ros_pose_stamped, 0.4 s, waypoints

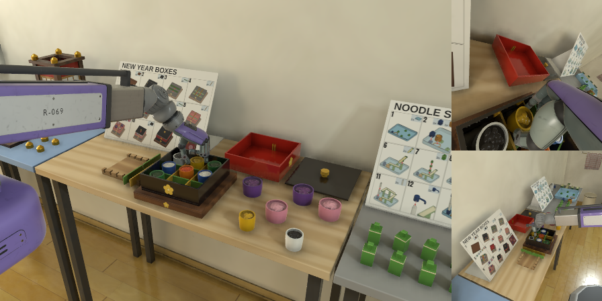R 695 -39 70, -1 -1 -100, 54 -84 0, 21, tips 15 20 122, 15 75 123, 6 36 87, -9 32 78, -18 32 70. Base. Camera -168 -598 619, 79 42 -45, 47 -88 0
pose: {position: {x: 0.6955, y: -0.0394, z: 0.0698}, orientation: {x: 0.959, y: 0.283, z: -0.005, w: 0.004}}
gripper: {position: 0.0205}
thumb: {thumb_x: 0.0147, thumb_y: 0.0202, thumb_z: 0.1221}
index: {index_x: 0.0151, index_y: 0.0755, index_z: 0.1230}
middle: {middle_x: 0.0058, middle_y: 0.0360, middle_z: 0.0869}
ring: {ring_x: -0.0090, ring_y: 0.0316, ring_z: 0.0782}
little: {little_x: -0.0183, little_y: 0.0323, little_z: 0.0698}
base: {forward: 0.0000, left: 0.0000, turn_left: 0.000}

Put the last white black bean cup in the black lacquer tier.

pose: {position: {x: 0.6959, y: -0.0395, z: 0.0772}, orientation: {x: 0.961, y: 0.277, z: -0.005, w: 0.004}}
gripper: {position: 0.0266}
thumb: {thumb_x: 0.0152, thumb_y: 0.0162, thumb_z: 0.1220}
index: {index_x: 0.0152, index_y: 0.0792, index_z: 0.1230}
middle: {middle_x: 0.0058, middle_y: 0.0359, middle_z: 0.0869}
ring: {ring_x: -0.0091, ring_y: 0.0316, ring_z: 0.0778}
little: {little_x: -0.0181, little_y: 0.0325, little_z: 0.0702}
base: {forward: 0.0000, left: 0.0002, turn_left: 0.000}
